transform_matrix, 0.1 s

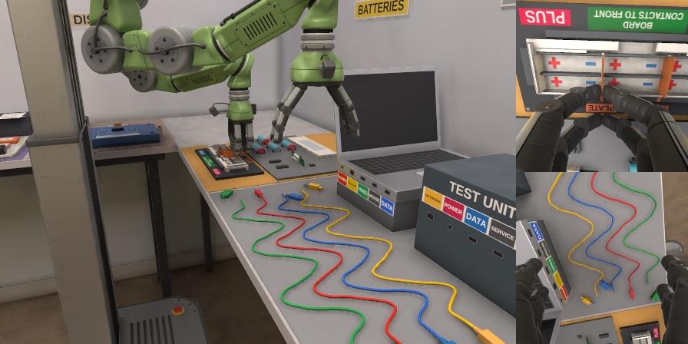R 391 -470 185, 0 0 -100, -98 19 0, 126, tips 18 -74 147, 18 74 147, -18 74 147, -18 -74 147. L 364 -33 40, 1 0 -100, -3 100 0, 0, tips 18 6 147, 18 -7 147, -18 -5 146, -18 7 146. Base. Camera 70 -1122 356, 29 90 -33, 95 -31 -1
right matrix: -0.193 -0.981 0.001 0.391 -0.981 0.193 0.000 -0.470 0.000 -0.001 -1.000 0.185; gripper: 0.126; thumb: 0.018 -0.074 0.147; index: 0.018 0.074 0.147; middle: -0.018 0.074 0.147; ring: -0.018 -0.074 0.147
left matrix: -1.000 -0.028 0.006 0.364 -0.028 1.000 0.001 -0.033 -0.006 0.001 -1.000 0.040; gripper: 0.000; thumb: 0.018 0.006 0.147; index: 0.018 -0.007 0.147; middle: -0.018 -0.005 0.146; ring: -0.018 0.007 0.146
base: 0.000 0.000 0.000

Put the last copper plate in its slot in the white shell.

right matrix: -0.193 -0.981 0.000 0.392 -0.981 0.193 0.000 -0.470 0.000 0.000 -1.000 0.185
left matrix: -1.000 -0.028 0.002 0.364 -0.028 1.000 0.002 -0.033 -0.002 0.002 -1.000 0.036; thumb: 0.018 0.000 0.144; index: 0.018 0.002 0.143; middle: -0.018 0.001 0.143; ring: -0.018 0.001 0.144
